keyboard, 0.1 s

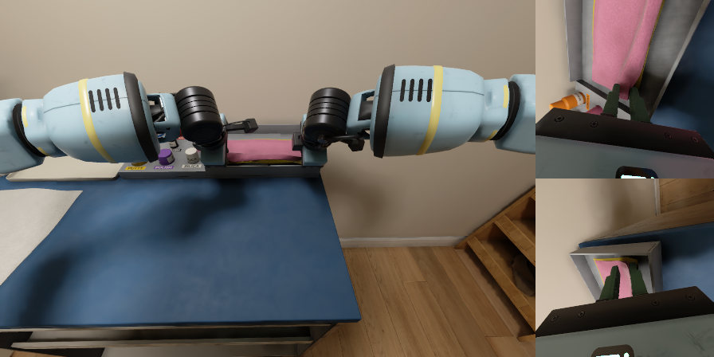R 101 346 436, 0 83 55, 0 55 -83, 18. L -118 347 436, 0 84 54, 1 54 -84, 18. Base. Head 0 45. Camera 389, 0 71 71, 100 0 0

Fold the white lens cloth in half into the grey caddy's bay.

R> r2 s2 L> r2 s3
